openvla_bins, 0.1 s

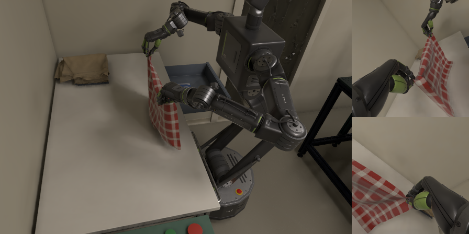R -135 -314 1352, -32 76 56, -90 -7 -42, 0, tips 14 44 124, 19 54 126, 4 52 125, -13 47 122, -28 49 109. L -35 -64 1086, -38 46 80, 62 77 -14, 0, tips 15 -48 121, 23 -57 125, 4 -51 123, -13 -51 122, -28 -53 109. Base. Camera 1759, 6 -75 -66

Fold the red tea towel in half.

128 128 128 128 128 128 0 128 128 128 128 128 128 128 128 128 128 128 128 128 128 128 128 128 128 128 128 128 0 128 128 128 128 128 128 128 128 128 128 128 128 128 128 128 128 128 128
